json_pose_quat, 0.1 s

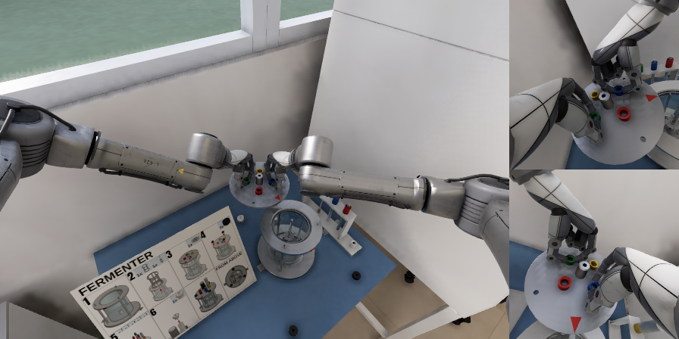R 651 -99 1023, -7 19 -98, 95 32 0, 7, tips 17 35 122, 19 66 124, 7 48 68, -11 46 60. L 661 -18 1023, -10 -16 -98, -85 52 0, 6, tips 17 -35 122, 19 -67 123, 7 -48 68, -11 -47 60. Base. Head -4 46. Camera 141 -7 1622, 69 -5 -72, -7 -100 0
{"right": {"position": [0.651, -0.099, 1.023], "rotation": [0.083, -0.580, -0.808, -0.058], "gripper": 0.007, "thumb": [0.017, 0.035, 0.122], "index": [0.019, 0.066, 0.124], "middle": [0.007, 0.048, 0.068], "ring": [-0.011, 0.046, 0.060]}, "left": {"position": [0.661, -0.018, 1.023], "rotation": [0.083, 0.487, -0.868, 0.045], "gripper": 0.006, "thumb": [0.017, -0.035, 0.122], "index": [0.019, -0.067, 0.123], "middle": [0.007, -0.048, 0.068], "ring": [-0.011, -0.047, 0.060]}, "base": [0.000, 0.000, 0.000], "head": [-0.072, 0.801]}

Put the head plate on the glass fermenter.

{"right": {"position": [0.643, -0.104, 1.025], "rotation": [0.081, -0.584, -0.806, -0.054], "gripper": 0.000, "thumb": [0.021, 0.062, 0.109], "index": [0.024, 0.042, 0.109]}, "left": {"position": [0.654, -0.023, 1.026], "rotation": [0.082, 0.488, -0.868, 0.045], "gripper": 0.000, "thumb": [0.021, -0.062, 0.110], "index": [0.023, -0.043, 0.109], "ring": [-0.011, -0.046, 0.061]}, "base": [0.000, 0.000, 0.001], "head": [-0.073, 0.801]}
